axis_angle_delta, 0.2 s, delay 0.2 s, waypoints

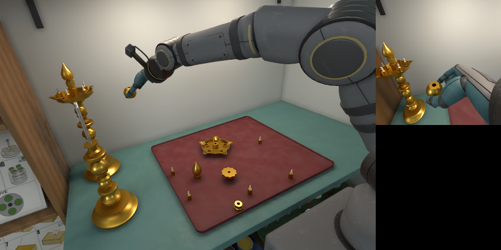R 593 338 1194, 33 68 -65, 90 -43 1, 20, tips 13 15 104, 13 59 105, 6 37 53. Base. Camera -24 417 1378, 82 -33 -47, -42 -90 -10

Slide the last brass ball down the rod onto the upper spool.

position: -7.4 8.1 5.8; rotation: 0.02 0.01 1.00 16.3; gripper: 0.6; thumb: 0.0 1.1 -0.2; index: 0.2 -1.2 -0.3; middle: 0.0 0.0 0.1
base: 0.1 0.0 0.0
